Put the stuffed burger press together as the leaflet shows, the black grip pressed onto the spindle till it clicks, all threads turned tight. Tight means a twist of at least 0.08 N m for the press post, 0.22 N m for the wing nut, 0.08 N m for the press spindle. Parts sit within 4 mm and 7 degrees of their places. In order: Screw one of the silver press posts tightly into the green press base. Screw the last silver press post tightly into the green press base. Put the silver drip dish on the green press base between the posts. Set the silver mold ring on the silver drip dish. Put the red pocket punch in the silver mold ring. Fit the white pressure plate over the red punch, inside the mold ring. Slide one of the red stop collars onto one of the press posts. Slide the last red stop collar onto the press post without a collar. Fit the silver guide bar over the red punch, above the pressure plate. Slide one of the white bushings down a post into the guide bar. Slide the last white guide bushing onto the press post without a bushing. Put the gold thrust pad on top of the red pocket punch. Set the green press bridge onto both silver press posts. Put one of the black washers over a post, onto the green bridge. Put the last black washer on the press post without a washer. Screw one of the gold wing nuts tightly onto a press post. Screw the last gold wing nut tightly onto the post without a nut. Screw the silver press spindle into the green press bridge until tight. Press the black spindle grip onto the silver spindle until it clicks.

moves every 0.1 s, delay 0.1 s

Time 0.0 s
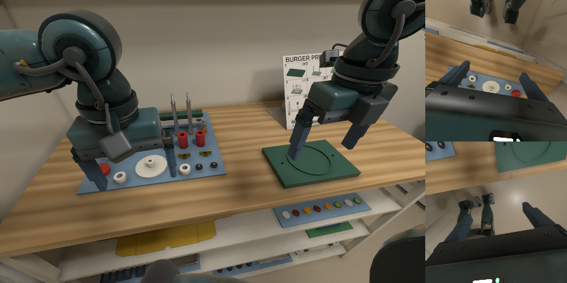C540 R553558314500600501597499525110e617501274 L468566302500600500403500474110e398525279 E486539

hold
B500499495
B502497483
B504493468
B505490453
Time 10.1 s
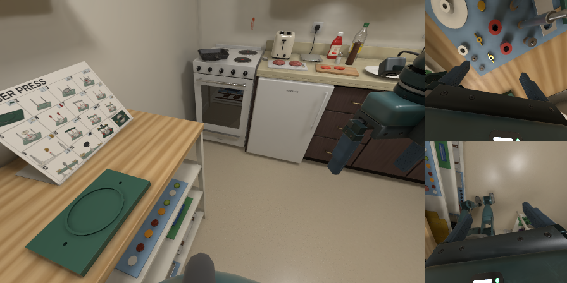C540 R572558299501600501600499500110e624501244 L366583253501600500460500592110e391512185 E500539

E650500
E657500
E654500
E643500
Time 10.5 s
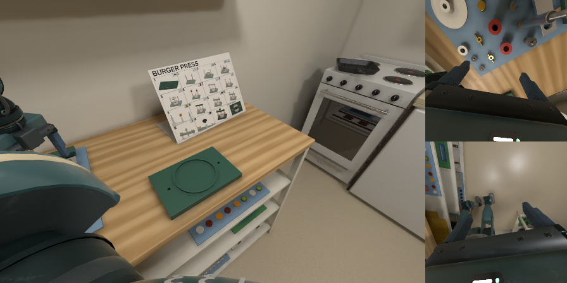C540 R601558241501600500580499440110e609501166 L409583330501600499524500597110e387512261 E537539

E623501
E597501
E566500
hold
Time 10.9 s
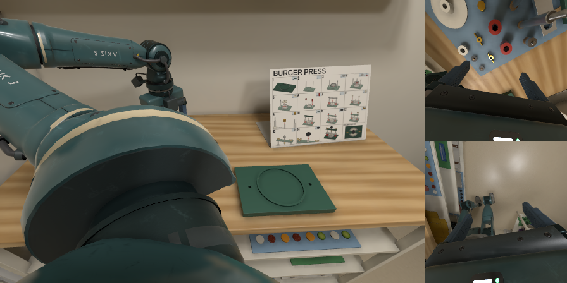C540 R594558190501600500539499408110e563501121 L472583363500600499569500572110e419512314 E568540

hold
hold
hold
hold
hold
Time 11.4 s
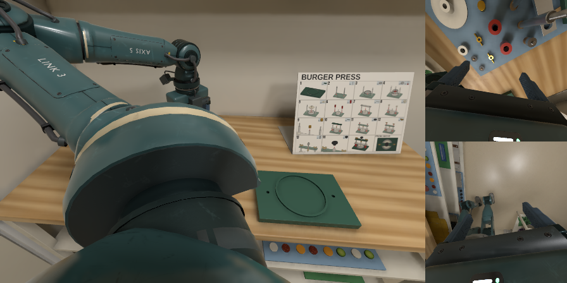C540 R590558182501600500531499405110e554501116 L484583365500600499575500566110e427512320 E572539

hold
L499490502500499500460
L498480504500497500460
L494473512500492500460
L490470521500486500460e501499501
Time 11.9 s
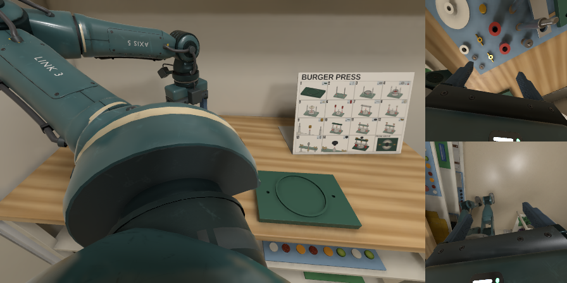C540 R590558182501600500531499405110e554501116 L483577366501600499573500569091e427511319 E572539

L486475529500480500460e502505507
L483483534500476500460e505503511
L482490537500475500468
L482495537500475501500
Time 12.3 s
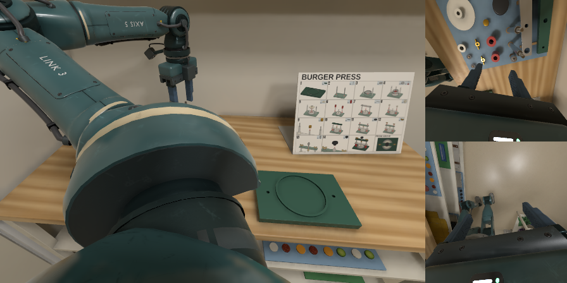C540 R590558182501600500531499405110e554501116 L476567380501600499548500588055e428511322 E572539

L482501537500475501500
L484506534501476501500
L490510522501484500500
L495510511501493500500
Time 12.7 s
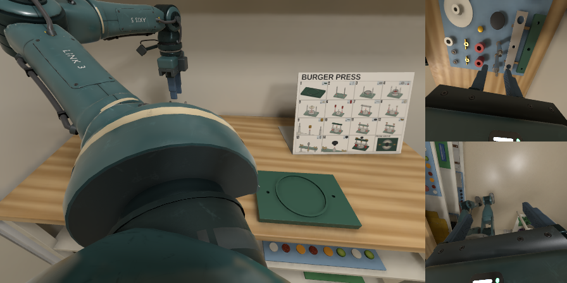C540 R590558182501600500531499405110e554501116 L469568395501600499513501599036e433510329 E572539

L498506504
hold
L500501499500500500500
hold
L500500500
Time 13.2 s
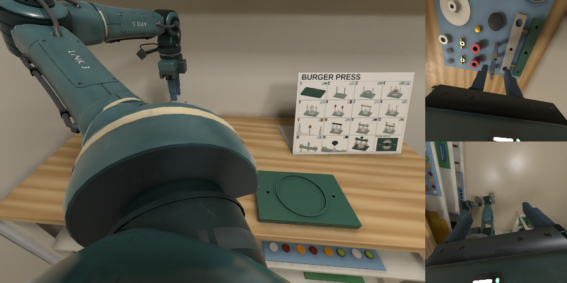C540 R590558182501600500531499405110e554501116 L468570396501600500510500600036e434511330 E572539

hold
hold
L490503498500498500500e495503496
L482508497500496500500e491504491
L486517498e493505494
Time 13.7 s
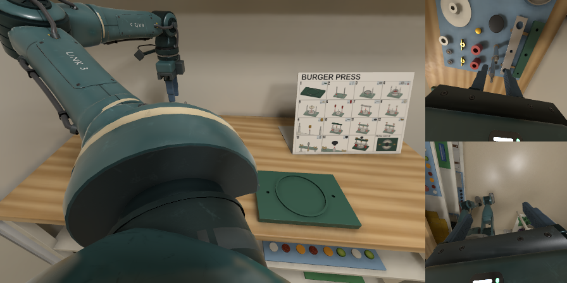C540 R590558182501600500531499405110e554501116 L465572396501600499508500600036e433511330 E572539

L496525499500499500500e497507500
L501529500e499508503
L501529501e499509504
L500529500
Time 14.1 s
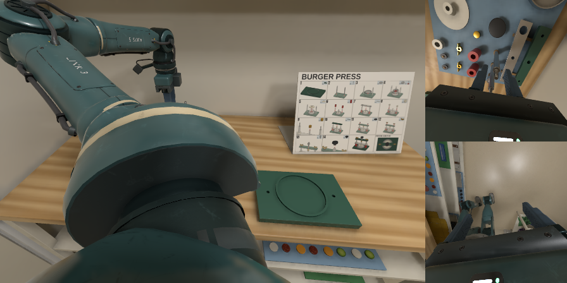C540 R590558182501600500531499405110e554501116 L463582396501600500506500600036e431514329 E572539

L499528500
L500519500
L500510500
L500504500
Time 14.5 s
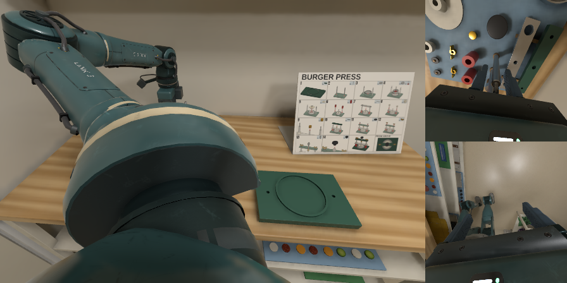C540 R590558182501600500531499405110e554501116 L463593396501600499506500600036e432517331 E572539

hold
hold
L500500500500500500464
hold
hold
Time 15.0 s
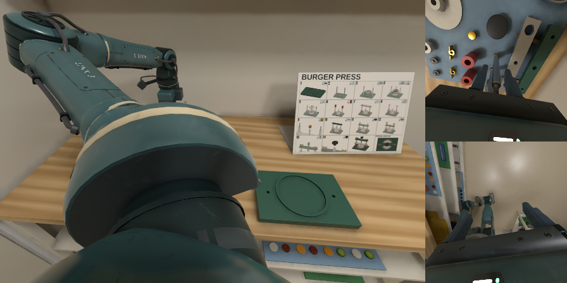C540 R590558182501600500531499405110e554501116 L463593396501600500506500600036e432517331 E572539

hold
hold
hold
hold
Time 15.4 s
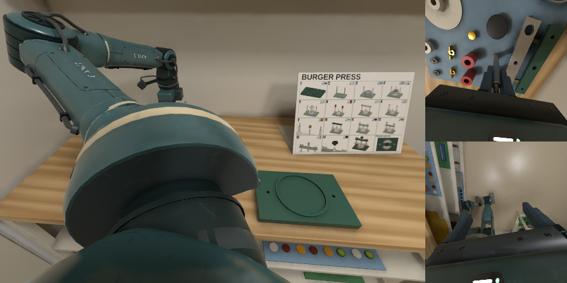C540 R590558182501600500531499405110e554501116 L463593396501600500506500600016e432517331 E572539

hold
L500496500
L500492500
L500488500
L500485500
L500486500
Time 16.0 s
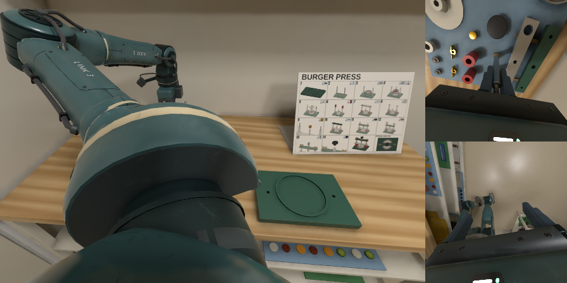C540 R590558182501600500531499405110e554501116 L463591396501600500506500600016e432516331 E572539

L500490500
L500495500
hold
L500499500
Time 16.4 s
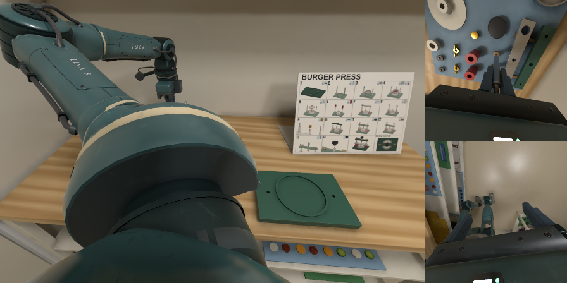C540 R590558182501600500531499405110e554501116 L463586396501600500506500600016e432515330 E572539

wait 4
L500487500
L501474499e499496496
L503462497500501500500
L507457494500503500500
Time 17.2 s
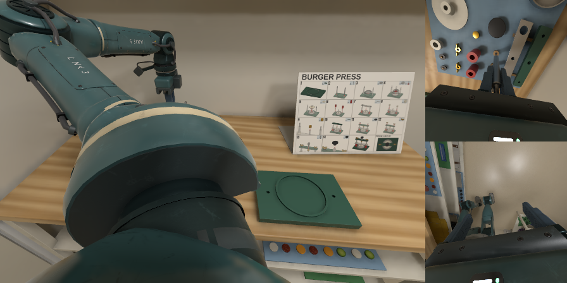C540 R590558182501600500531499405110e554501116 L464581395501600500506500600016e432514329 E572539

L517460486500506500500
L526467478500510500500
L533477472500512500500
L536487470500513499500e499497496
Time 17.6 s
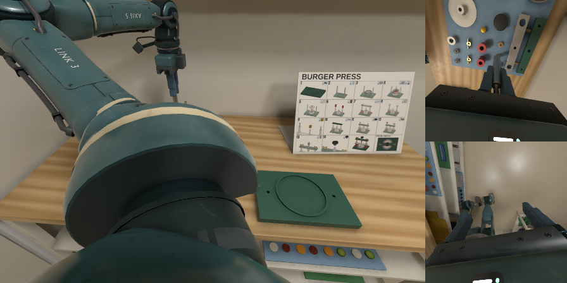C540 R590558182501600500531499405110e554501116 L471564390501600500515500599016e432508326 E572539

L538494469500515499500e499501500
L538498469500515500500e502500503
L539499468499514500500e505499506
L539500468499514499500e507501510
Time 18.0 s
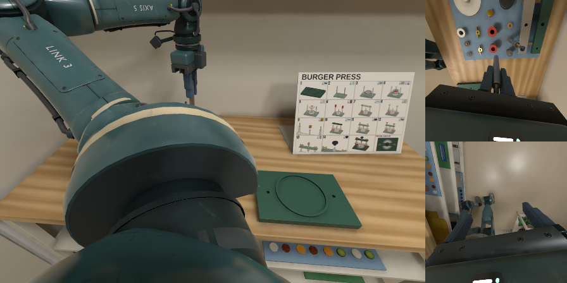C540 R590558182501600500531499405110e554501116 L487560376500600500536499593016e432507325 E572539

L540501467499515499500
L540501467500515500500
L539500468500515500500
L539500468500515499500
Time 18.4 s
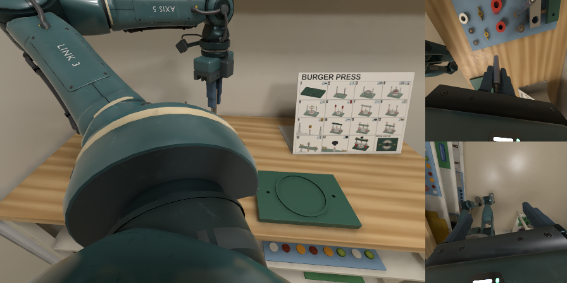C540 R590558182501600500531499405110e554501116 L504560362500600500556500583016e437507330 E572539

L539500468499515499500
L539500468499514499500e527509528
L540503468499514500500e534513532
L538505469500514500500
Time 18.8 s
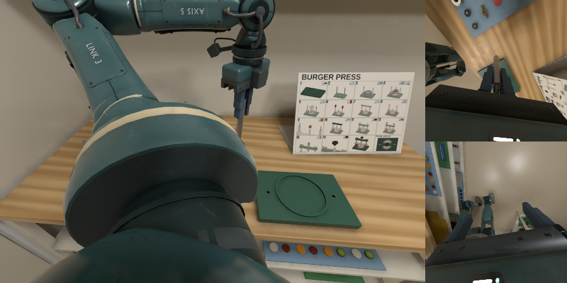C540 R590558182501600500531499405110e554501116 L521560348500600500573500568016e447508341 E572539

L534510472500513499500
L531514475499512499500e536501516
L527523478499510499500e533491508
L523533482500508499500
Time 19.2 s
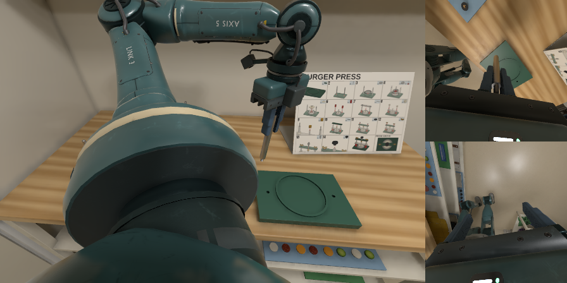C540 R590558182501600499531499405110e554501116 L537565335500600500586500552016e464512351 E572539

L515539489500505499500
L507540496500502500500
L502533499500501500500
L501521500
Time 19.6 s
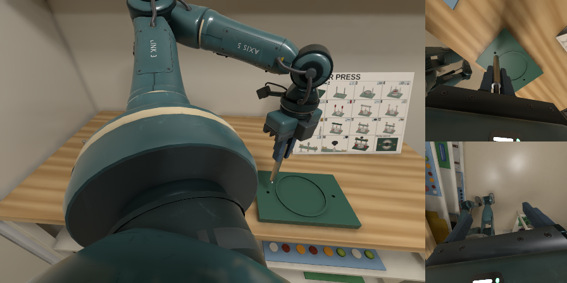C540 R590558182501600500531499405110e554501116 L543581330500600500590500544016e474510354 E572539

L500510501
hold
hold
L500499500
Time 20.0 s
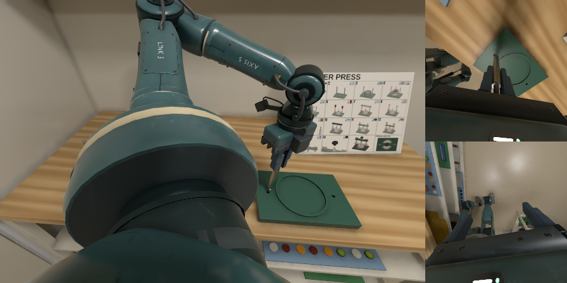C540 R590558182501600500531499405110e554501116 L544587330500600500590500544016e476511355 E572539

hold
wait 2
L498499499
L496500498
L497501498
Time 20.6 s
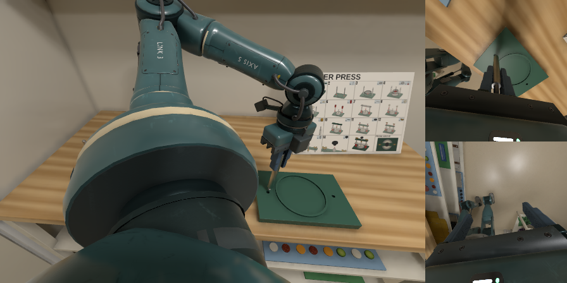C540 R590558182501600500531499405110e554501116 L543587330500600500590500544016e476511355 E572539

L499502499
L500504500
L500504500
L500503500
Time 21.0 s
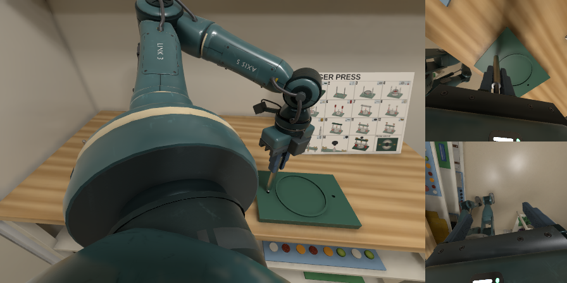C540 R590558182501600500531499405110e554501116 L542589329500600500590500544016e475512355 E572539

L500503500
L500504500
L500504499
L500503500
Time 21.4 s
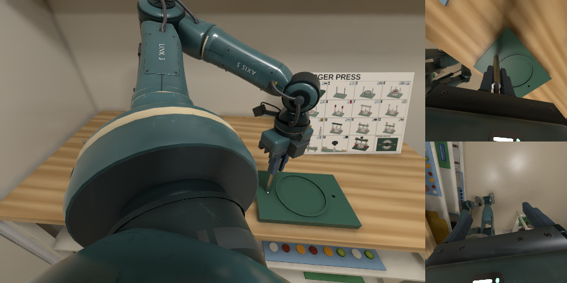C540 R590558182501600500531499405110e554501116 L543591329500600500590500544016e476512355 E572539

L500502500
L500501500
hold
hold
L500500500500523500500
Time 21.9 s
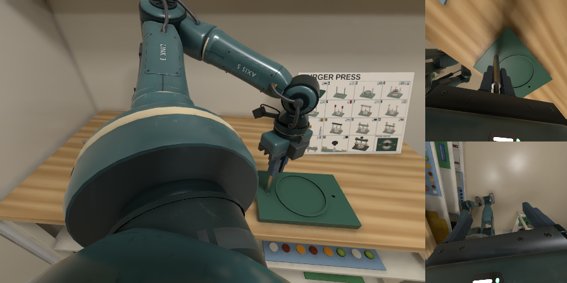C540 R590558182501600500531499405110e554501116 L543592329500600500590500544016e477513356 E572539

L500500500500547500500
L500500500500555499500
L500500500500555499500
L500500500500555499500
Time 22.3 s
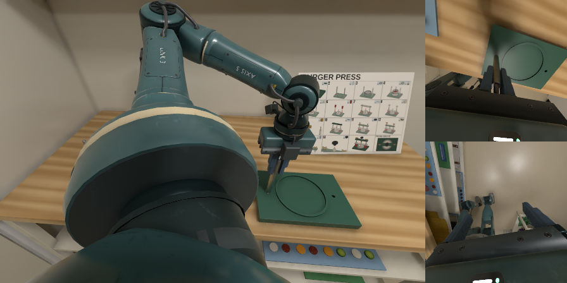C540 R590558182501600500531499405110e554501116 L542592329500600500599500489016e476516357 E572539

L500500500500556499500e497514503
L500500500500556499500
L501500500500556499500
L501500500500556499500
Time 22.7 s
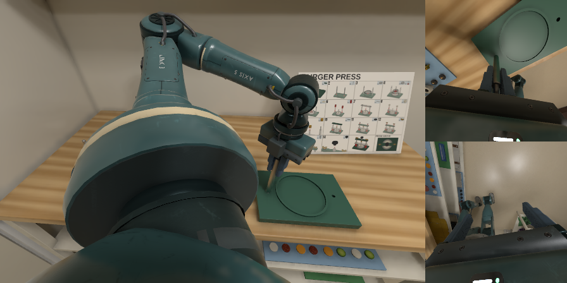C540 R590558182501600500531499405110e554501116 L542591329500600500557500418016e475520358 E572539

L501500500499555499500
L501500500499555499500
L501500500499555499500
L501500500499556499500
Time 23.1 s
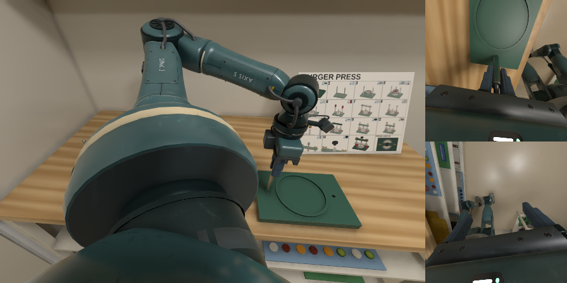C540 R590558182501600500531499405110e554501116 L542592329500600500477500403016e474522358 E572539

L501500500499556499500
L501500499499555499500
L501500499499555500500e500508502
L501501499499556500500
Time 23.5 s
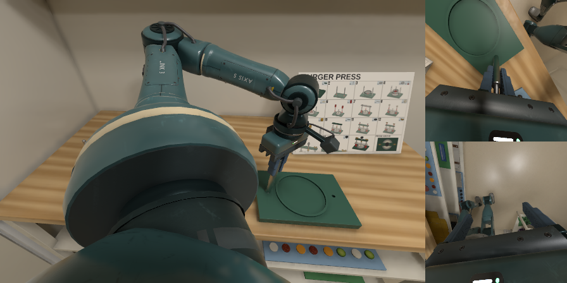C540 R590558182501600500531499405110e554501116 L542592330500600500411500454016e474524359 E572539

L500501499499555500500
L500501499499555500500
L500501499499556500500
L500501499499556500500
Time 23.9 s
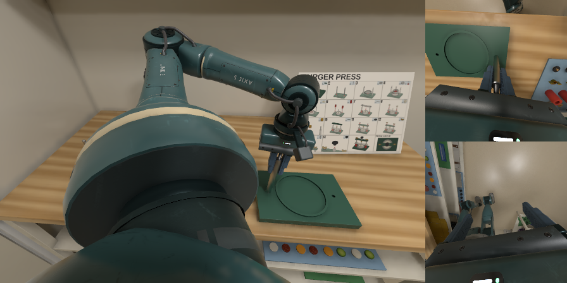C540 R590558182501600500531499405110e554501116 L543592330500600500407500536016e474526359 E572539

L500501499499556500500
L500501499499556500500
L500501499499552500500
L500500499500532500500
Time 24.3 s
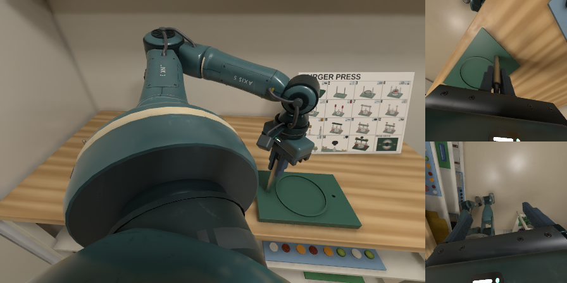C540 R590558182501600500531499405110e554501116 L543592329500600500466500594016e475526359 E572539

hold
hold
hold
L499501500499500500510
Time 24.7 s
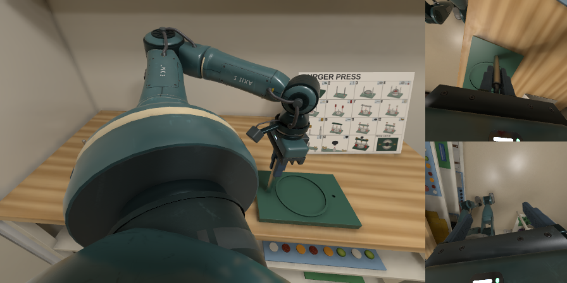C540 R590558182501600500531499405110e554501116 L543592329500600500494500600016e475526359 E572539

hold
L500501500500500500500
hold
L501500500500487501500
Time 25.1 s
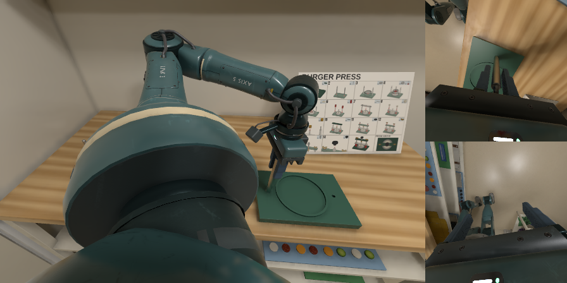C540 R590558182501600500531499405110e554501116 L543592329500600500494500600026e474527359 E572539

L500500500500464501500e500500501
L500499500500449500500
L500500500500444500500
L500500500500444500500
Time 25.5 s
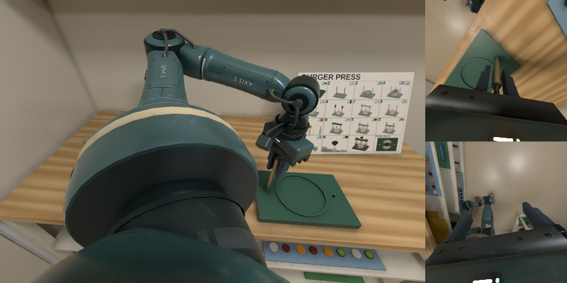C540 R590558182501600500531499405110e554501116 L543592329499600499449500586026e475527359 E572539

L500500500500444500500
L500500500500444500500
L499500500500443500500
L500500500500443500500
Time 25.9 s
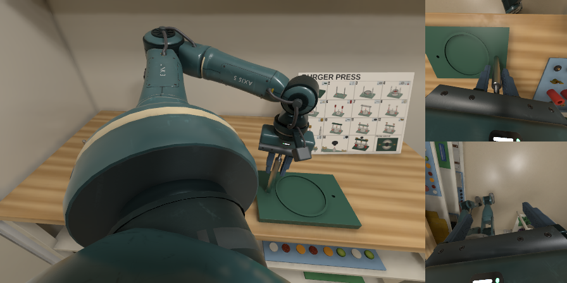C540 R590558182501600500531499405110e554501116 L543592329500600499402500518026e475526359 E572539

L500500500499443500500
L500500500499444500500
L500500500500443501500
L500500500500443501500e502496499
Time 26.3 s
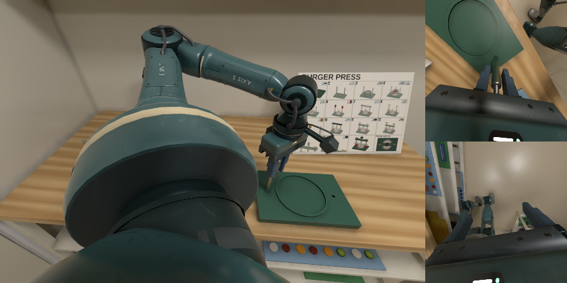C540 R590558182501600500531499405110e554501116 L543592329501600499423500436026e474525359 E572539

L500500500500443500500
L500500500500444500500
L500500500500444500500
L500500500500443500500
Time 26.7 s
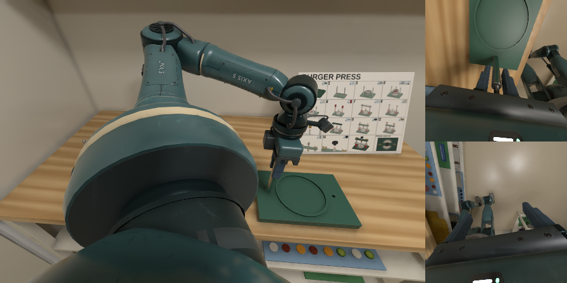C540 R590558182501600500531499405110e554501116 L543592329501600499499499400026e474523358 E572539

L500500500500443501500
L500500500500442501500
L500500500500443500500
L500500499500444500500
